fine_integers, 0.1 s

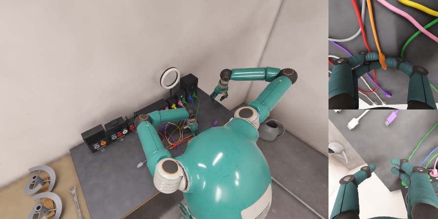R 376 -403 144, 12 -6 -99, 42 91 0, 34, tips 0 -26 146, 12 25 146, -12 25 147. L 327 -151 -1, -6 -15 -99, 96 -29 -1, 7, tips 0 12 129, 12 -15 128, -12 -10 130. Base. Camera -175 375 994, 60 -36 -72, -56 -82 -6
37614,-40341,14367,6500,29366,-431,3356,0,-2577,14574,1151,2479,14635,-1151,2499,14664,32698,-15050,-61,24475,18139,-2097,730,0,1178,12876,1152,-1530,12844,-1152,-995,13010,0,0,0

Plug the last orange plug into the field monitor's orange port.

37628,-40350,14385,6501,29362,-430,3373,0,-2585,14580,1151,2425,14699,-1151,2511,14690,32755,-15060,-129,24454,18129,-2087,0,0,-449,11584,1151,-316,12204,-1151,599,12033,0,0,0
